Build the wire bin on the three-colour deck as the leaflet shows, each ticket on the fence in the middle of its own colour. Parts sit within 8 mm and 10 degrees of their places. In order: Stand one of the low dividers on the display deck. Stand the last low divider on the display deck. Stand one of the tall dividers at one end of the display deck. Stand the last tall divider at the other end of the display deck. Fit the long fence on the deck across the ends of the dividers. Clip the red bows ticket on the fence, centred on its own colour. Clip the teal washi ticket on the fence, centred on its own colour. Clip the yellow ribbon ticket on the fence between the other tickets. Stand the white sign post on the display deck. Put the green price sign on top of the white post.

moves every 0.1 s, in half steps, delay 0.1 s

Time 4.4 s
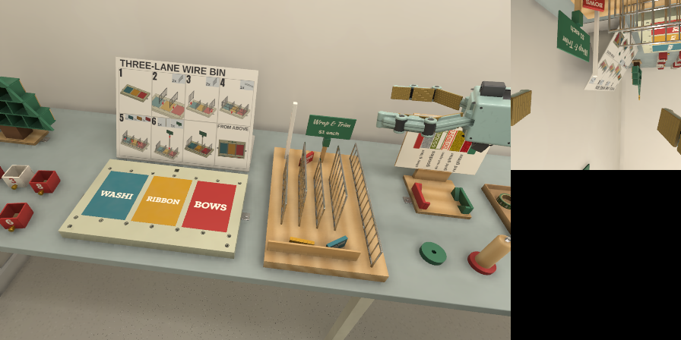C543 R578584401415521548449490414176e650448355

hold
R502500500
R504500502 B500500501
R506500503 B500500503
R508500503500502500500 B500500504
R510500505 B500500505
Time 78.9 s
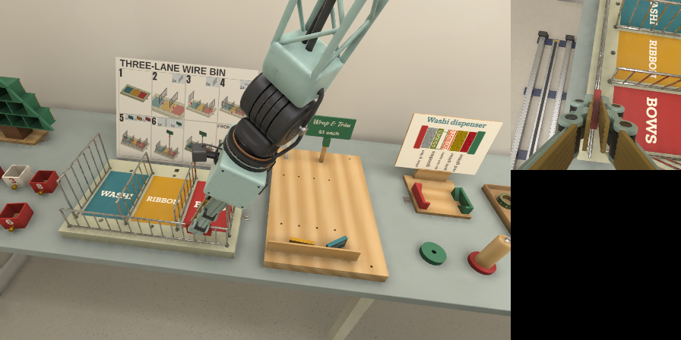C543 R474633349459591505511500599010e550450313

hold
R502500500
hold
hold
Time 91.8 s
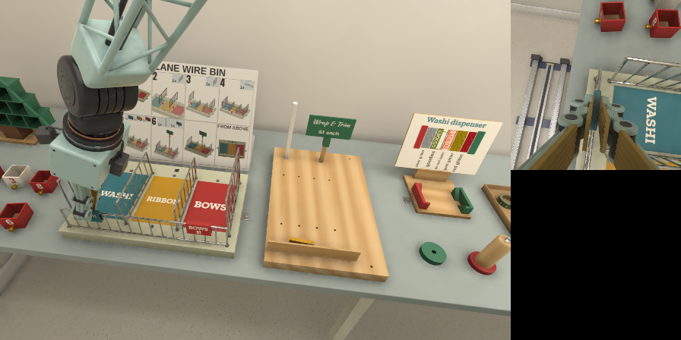C543 R411633356462592504511500599008e520476310

R502520500
R502510500
R502508500
hold
hold
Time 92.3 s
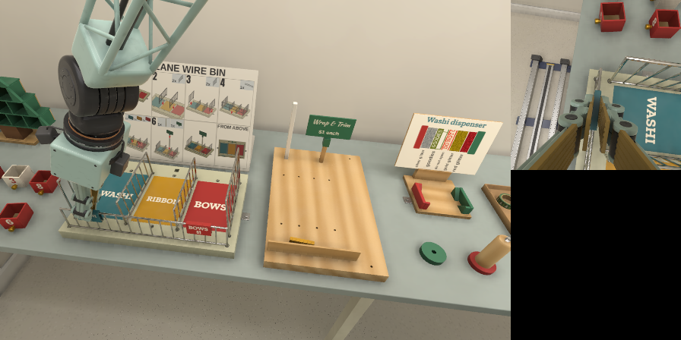C543 R411633356462592504511500599008e520476310

R502508500500500498510
hold
hold
hold
hold
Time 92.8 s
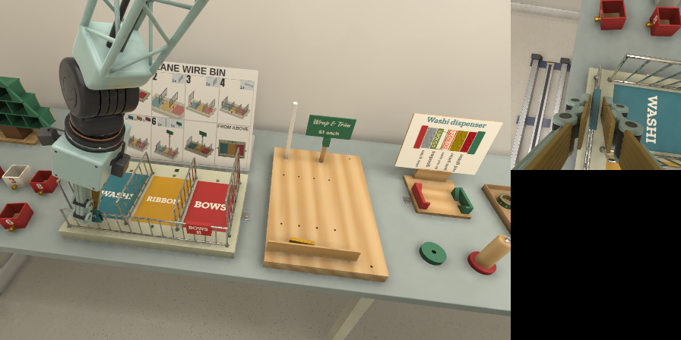C543 R411634356462593504511500599018e520477310

hold
R500488500500502500500
R500470500500506500500
R502442500500510498500
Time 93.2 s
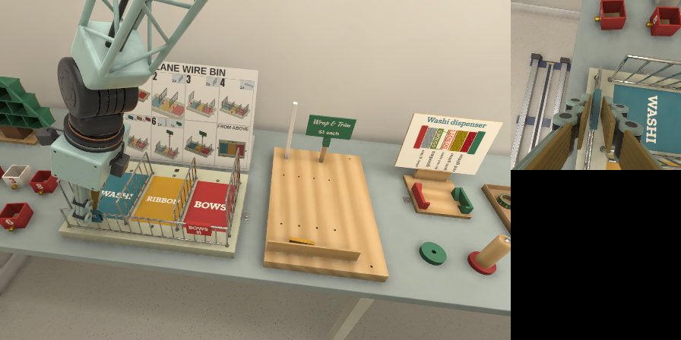C543 R411633356463593504511500599018e520476310

R510424497500516498540
R535430485498524498540
R562450475498528498540
R581476467498532498540
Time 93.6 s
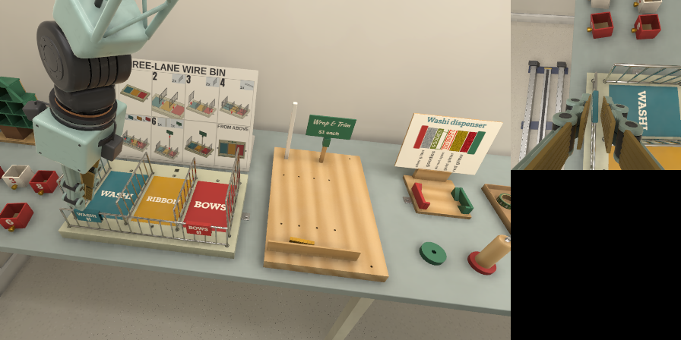C543 R414619354464593508524501597022e526466305

R593492462498536496531
R597502458497536494500
R595504460497536494500
R593504464497534494500
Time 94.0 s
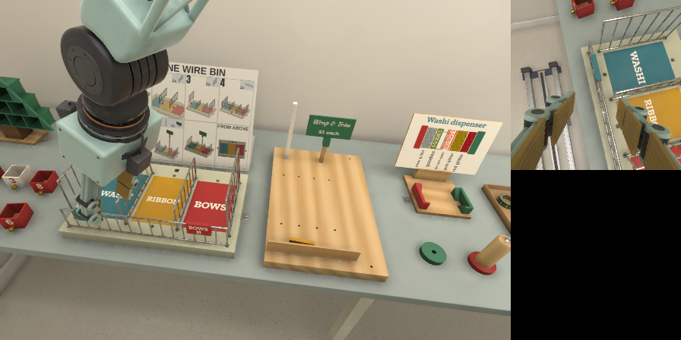C543 R434616347466593516548502588066e536453297

R591502466496534494500
R592502472495534492500
R592504476497534492500
R597504482497534494500
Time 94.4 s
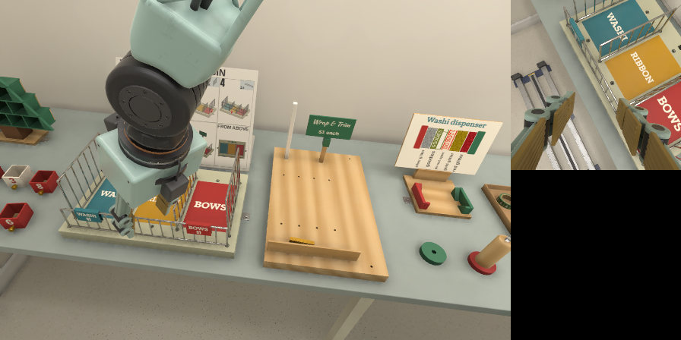C543 R454616340472594522569504573066e543444290

R603504485497536494500
R608504493497538494500
R608506501497538492500
R609504509495538492500
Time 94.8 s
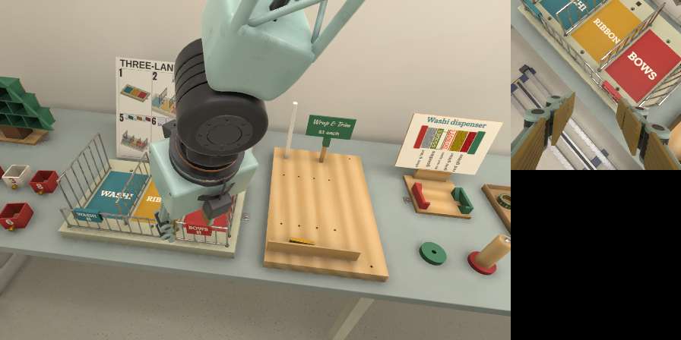C543 R476616337479594527585504552066e551438287

R608504515496538494500
R608504521497538494500
R606506523497538494500
R607504525497538494500
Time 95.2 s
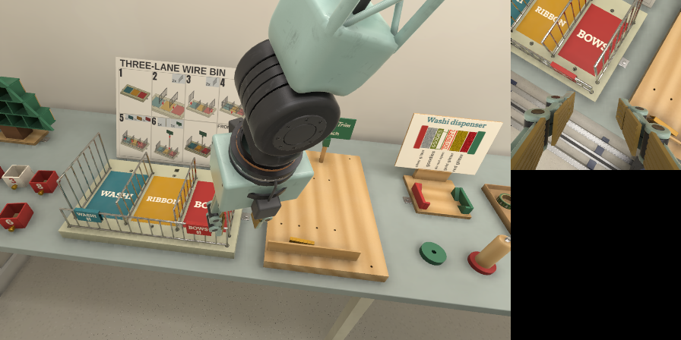C543 R499617340488595528596504526066e559433288

R607504527497540494500
R603506525497538492500
R590510522497532492500
R572522516499528494500
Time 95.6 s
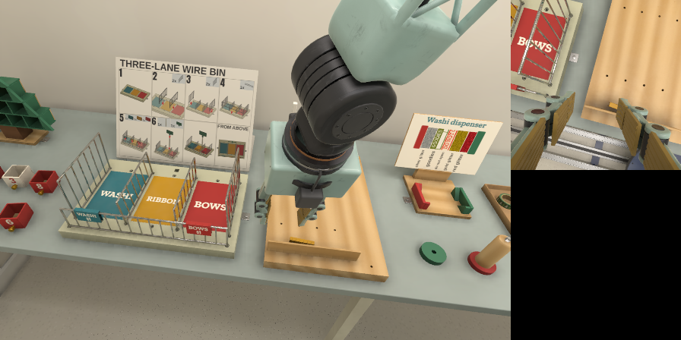C543 R521617345498596528600503498066e567430292

R547540512500522496500
R525550508500516496500
R510544503
R502528500502504496500
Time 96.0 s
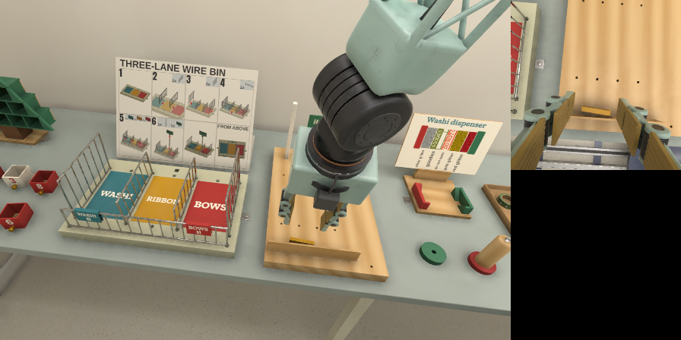C543 R533625348503596526598502482066e565434299

R502512500
hold
hold
hold
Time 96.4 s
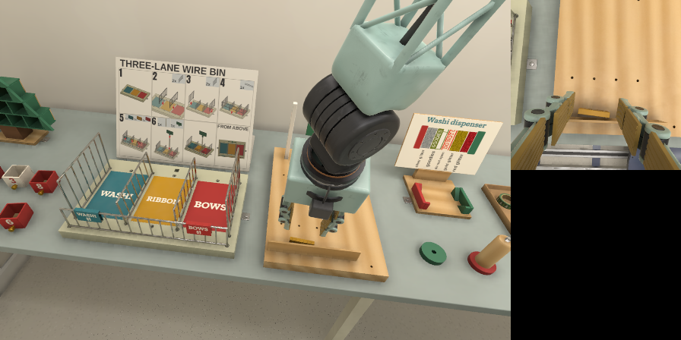C543 R533628348506596527598500480066e562436301

R500510500
R500524498
R498536498
R498540498
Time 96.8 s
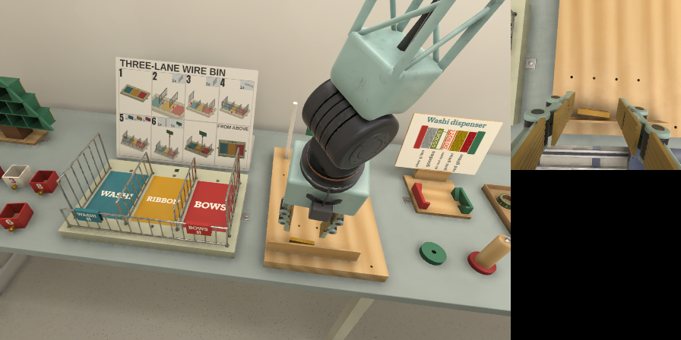C543 R533631348506596527598500480066e560438302

R500536500
R500526500
R500512500
hold
